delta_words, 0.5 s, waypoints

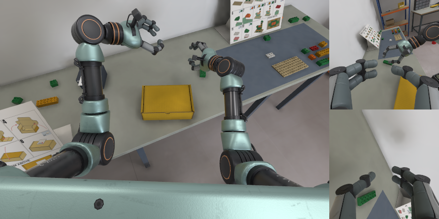R 125 511 583, -42 43 80, 19 -82 54, 36, tips 0 -28 145, 12 25 147, -12 25 147. L -18 362 499, 78 41 48, 38 30 -87, 27, tips 0 23 130, 12 -21 131, -12 -21 131. Base. Head 2 60. Camera 707, 0 87 50, 100 0 0

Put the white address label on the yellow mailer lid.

R right 2 down 1 away 1t500501500i500501500m500501500 L right 3 away 1 close 1t500500500i500499500m500500500 B494516512
